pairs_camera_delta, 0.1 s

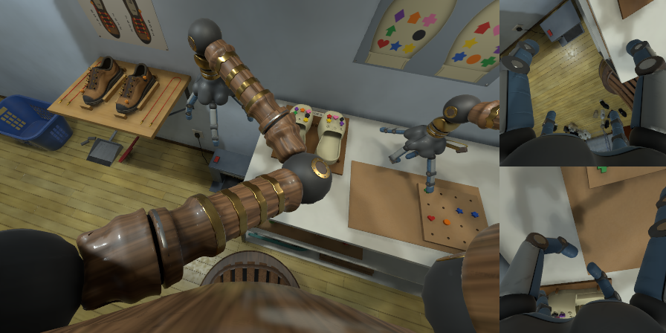R 610 -29 879, 0 48 88, -95 27 -15, 32, tips 0 -25 163, 146 0 158, 0 26 163, -145 0 159. L -108 -178 784, 1 49 87, 100 3 -2, 195, tips 0 110 179, 110 0 179, 0 -110 179, -110 0 179. Base. Camera 857, 0 -48 -87

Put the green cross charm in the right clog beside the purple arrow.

R: position x=+38 y=+36 z=-4 rotation rx=-0.1 ry=-0.8 rz=-2.4 grip=+1 thumb thumb_x=+0 thumb_y=+0 thumb_z=+0 index index_x=+0 index_y=+0 index_z=+0 middle middle_x=+0 middle_y=+0 middle_z=+1 ring ring_x=-2 ring_y=+0 ring_z=-1 | L: position x=+0 y=+0 z=+0 | base forward=+0 left=+0 turn_left=+0.0
